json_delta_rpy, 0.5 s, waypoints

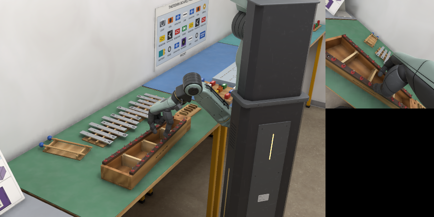R 106 340 123, 2 -2 -100, 68 73 0, 14, tips 19 33 148, 20 80 150, 8 53 85, -14 49 79. Base. Camera -1387 787 994, 86 -26 -44, -28 -96 3

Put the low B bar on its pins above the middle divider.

{"arm": {"position": {"x": 193.6, "y": -30.9, "z": 4.2}, "rotation": {"roll": -8.3, "pitch": -5.0, "yaw": 30.0}, "thumb": {"thumb_x": 0.1, "thumb_y": -0.2, "thumb_z": 0.0}, "index": {"index_x": -0.3, "index_y": -0.3, "index_z": -0.1}, "middle": {"middle_x": 0.0, "middle_y": -0.2, "middle_z": 4.1}, "ring": {"ring_x": 0.0, "ring_y": 0.3, "ring_z": 0.5}}}
